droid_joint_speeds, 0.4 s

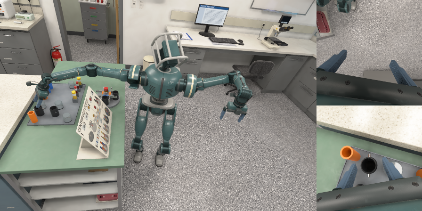R joints 79 93 -82 43 -86 57 -3, 306 -863 113, 36 -39 -85, -73 -68 0, 65. L joints 11 115 4 100 117 -101 11, 335 473 285, 0 0 -100, 0 100 0, 110. Torso joints 381. Base. Camera 1189 -21 1034, -76 2 -65, -9 99 13

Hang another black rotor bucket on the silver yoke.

[-0.14, -0.07, -0.15, -0.07, 0.28, -0.20, -0.14, 0.41, 0.01, 0.00, -0.01, 0.00, 0.00, 0.00, 0.00, 0.00, 0.000, 0.000, 0.000, 0.000]
